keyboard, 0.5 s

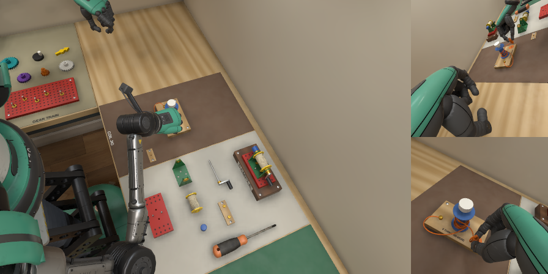R -87 718 456, -16 95 28, 88 1 48, 0, tips 15 39 124, 16 59 125, 7 45 63, -10 43 56, -22 41 51. L -305 615 748, 23 97 -13, -86 26 44, 14, tips 18 -27 106, 17 -67 107, 6 -44 74, -10 -40 66, -22 -40 59. Base. Camera 785, 5 87 50, 100 -6 0

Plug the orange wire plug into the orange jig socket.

R> d16 w2 i9 e9 j3
